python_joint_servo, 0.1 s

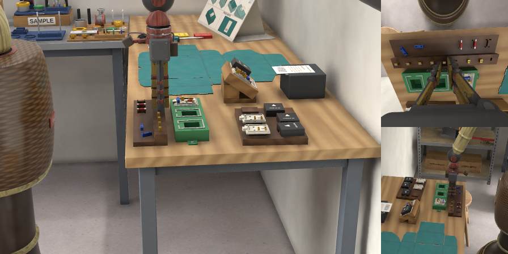R joints -3 14 41 103 0 22 -1, 486 27 58, 0 0 -100, -8 100 0, 17. Torso joints 226. Base. Camera 569 -1565 603, 0 93 -36, 100 0 -1
arm.servo_j([-0.058, 0.247, 0.721, 1.796, -0.001, 0.376, -0.018])
arm.gripper.move(0.017)
torso.move(0.226)
base.move(0.000, 0.000, 0.000)

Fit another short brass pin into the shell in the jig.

arm.servo_j([-0.058, 0.250, 0.724, 1.795, -0.001, 0.370, -0.018])
